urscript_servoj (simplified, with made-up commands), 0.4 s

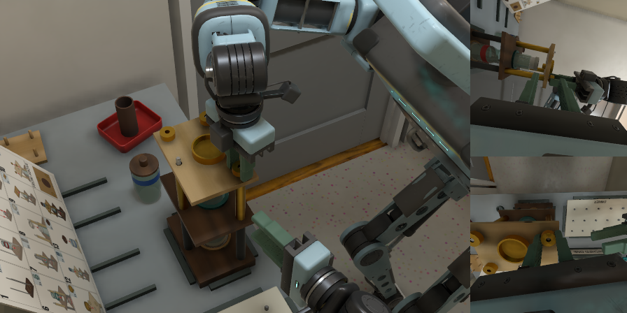R joints 141 15 -79 83 106 -107 -120, 510 -39 295, 0 0 -100, -21 98 0, 25. L joints 91 51 -55 114 130 -27 37, 527 69 272, 24 -97 0, -1 -1 100, 36. Torso joints 311. Camera 793 544 1066, -28 -59 -75, -90 44 -1
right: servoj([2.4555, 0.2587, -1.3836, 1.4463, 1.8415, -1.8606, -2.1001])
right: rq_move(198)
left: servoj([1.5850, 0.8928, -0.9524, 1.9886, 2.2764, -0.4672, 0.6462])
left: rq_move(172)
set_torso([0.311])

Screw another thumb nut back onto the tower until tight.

right: servoj([2.5145, 0.2704, -1.4674, 1.4507, 1.9017, -1.8004, -1.9167])
right: rq_move(217)
left: servoj([1.5861, 0.8929, -0.9529, 1.9891, 2.2760, -0.4667, 0.6472])
